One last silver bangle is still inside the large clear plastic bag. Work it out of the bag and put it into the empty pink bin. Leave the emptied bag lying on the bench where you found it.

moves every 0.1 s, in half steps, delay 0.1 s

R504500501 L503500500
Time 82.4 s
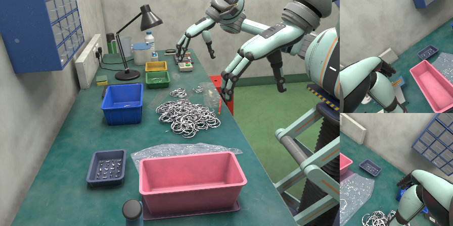C530 R525575474500600501400500490096t515488623i521606624m504606625r487607622e574558550 L545559369501600500599499511096t515512623i521394624m504394625r487393622e622555324

R503498500 Lm500502500
Li498500500m500519499r500511501
Li496500500m500544485r500542494
Li495500500m501555462r502563467
Lm502541456r503551448
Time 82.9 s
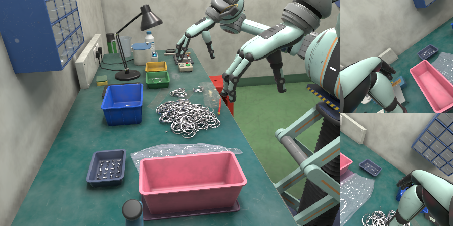C530 R525575474501600501400501490096t515488623i521606624m504606625r487607622e574558550 L545559369501600500599499511091t515512623i519394624m504417622r487410622e622555324

Li498500500m502517469r503523456
Lm501504488
Lm500501494r500500492
Lm500500496r500499496
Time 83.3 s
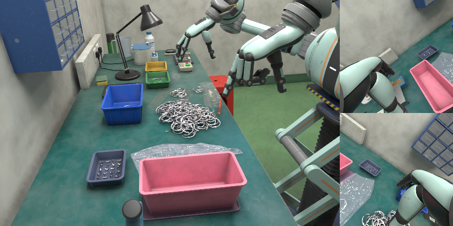C530 R525575474501600501400501490096t515488623i521606624m504606625r487607622e574558550 L545559369501600500599499511072t515512623i516395624m506456579r490461570e622555324

R508504497501496501500t500503501i500497501m500496500r500496500
R514514491503488503500t500507501i500493501m500493500r500493500
R522528485503478505500t500510501i500490501m500490500r500490500 L504498501m500500499
R528540477505470507500t500511500i500490500m500489500r500490500
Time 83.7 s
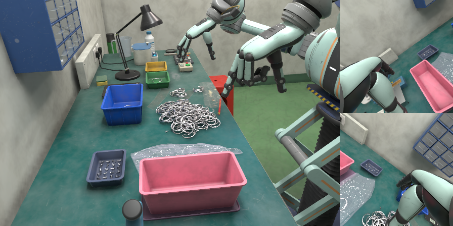C530 R526577473500600502401500486096t515491624i521602625m504603625r488603622e574559550 L545559369501600500599499511072t515512623i515394624m506456575r490460566e622555324

R532546473505464507500t500510500i500490500m500489500r500490500
R534548471505462507500t500510500i500490500m500489500r500489500
R534548474507462507500t500511500i500490500m500489500r500489500
R535550473507462507500t500506500i500495500m500495500r500495500
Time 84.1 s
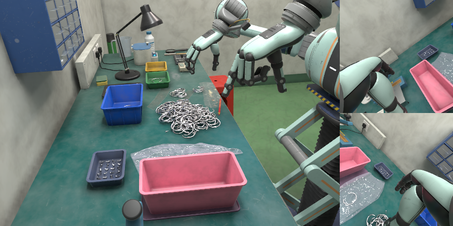C530 R531586468494600504407496463069t515504624i521588626m504589625r488589622e574564553 L545559369501600500599499511072t515512623i515394624m506456574r490460566e622555324

R535548473505464507500t500504500i500496500m500495500r500495500
R535550473505462507500t500499500i500500499m500499500r500496500
R534550474506462508500t500510500i500494500m500497500
R534548474506462508500t500501500i500498500r500499500
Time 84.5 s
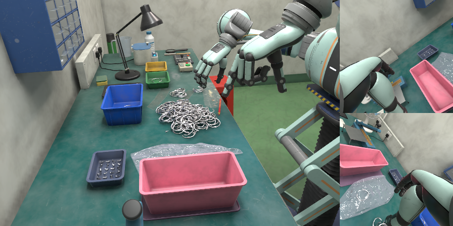C530 R538597462487599506421494438056t515511624i521582625m504581625r488581622e574571555 L545559369501600500599499511072t515512623i515394624m506456574r490460566e622555324

R535548473507462507500t500502500
R534550471507462507500
R532550473505464507500
R534550474505462507500
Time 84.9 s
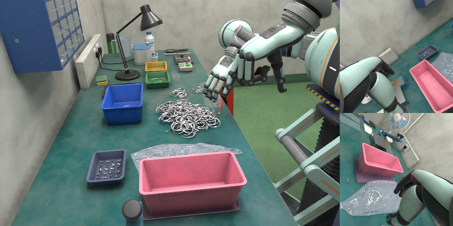C530 R544607457480598507442494419051t515514624i521580625m504580625r488580622e574576555 L545559369501600500599499511072t515512623i515394624m506456574r490460566e622555324

R534548474506462505500
R535548473507462507500
R534550474506462508500
R534550474506464508500
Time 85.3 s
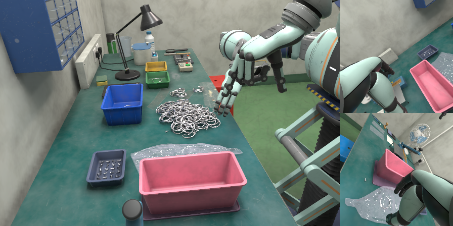C530 R551619450473596504470496405051t515514624i521580625m504580625r488580622e573584553 L545559369501600500599499511072t515512623i515394624m506456574r490460566e622555324

R534554474505464507500
R531554474505466507500e494514486
R527562479506470505500e491480486
R522572485504476504500e491476484
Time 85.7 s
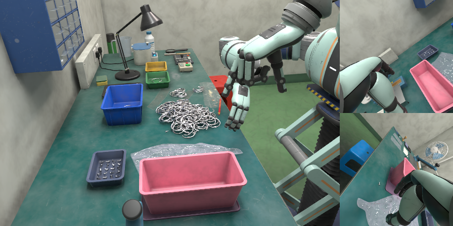C530 R557629446468595500493498400051t515514624i521580625m504580625r488580622e572587551 L545559369501600500599499511072t515512623i515394624m506456574r490460566e622555324

R515572489503484503500e492492485
R510556495e494498486
R504534498e495498490
Re497498495
